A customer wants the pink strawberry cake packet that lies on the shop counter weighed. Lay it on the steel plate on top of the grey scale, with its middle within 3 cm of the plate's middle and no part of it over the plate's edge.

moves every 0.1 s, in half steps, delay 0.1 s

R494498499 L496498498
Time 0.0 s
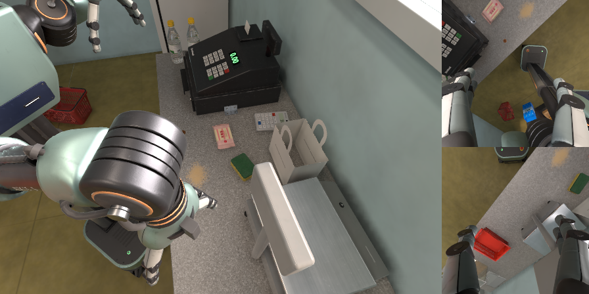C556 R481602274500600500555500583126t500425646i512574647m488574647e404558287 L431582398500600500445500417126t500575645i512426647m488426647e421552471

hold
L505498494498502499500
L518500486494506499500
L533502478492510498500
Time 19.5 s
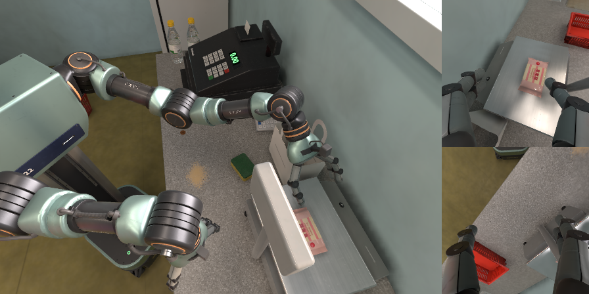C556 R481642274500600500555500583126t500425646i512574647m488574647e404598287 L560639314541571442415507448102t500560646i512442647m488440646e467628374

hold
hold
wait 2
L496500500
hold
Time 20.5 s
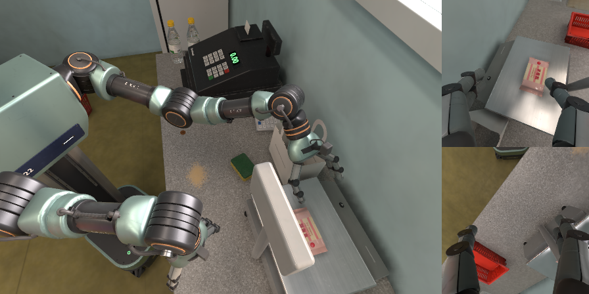C556 R481642274500600500555500583126t500425646i512574647m488574647e404598287 L560639314541571443415507448102t500560646i512442647m488440646e466628374

hold
hold
hold
hold
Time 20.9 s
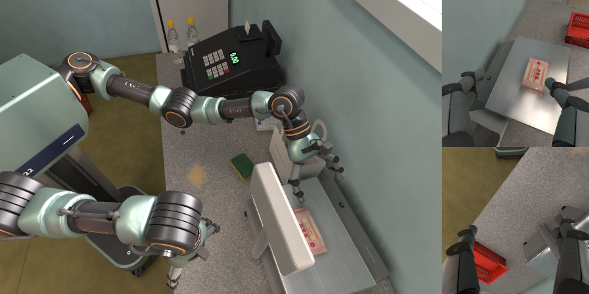C556 R481642274500600500555500583126t500425646i512574647m488574647e404598287 L560639314541571443415507448102t500560646i512442647m488440646e466628374

hold
hold
hold
hold
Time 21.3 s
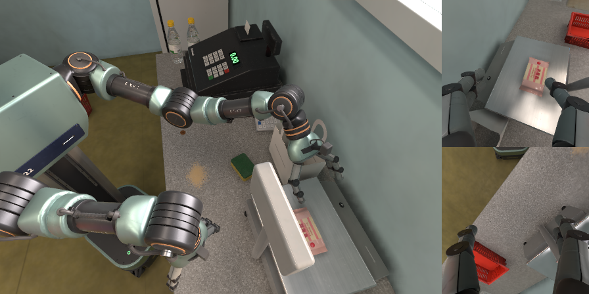C556 R481642274500600500555500583126t500425646i512574647m488574647e404598287 L560639314541571443415507448102t500560646i512442647m488440646e466628374

done
